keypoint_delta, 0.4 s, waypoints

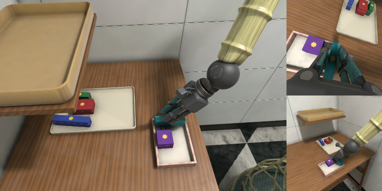R 86 544 390, -59 81 -3, -6 -1 100, 26. Camera 615, -1 75 67, 100 1 0

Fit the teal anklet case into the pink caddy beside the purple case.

R499509502500499507501499491
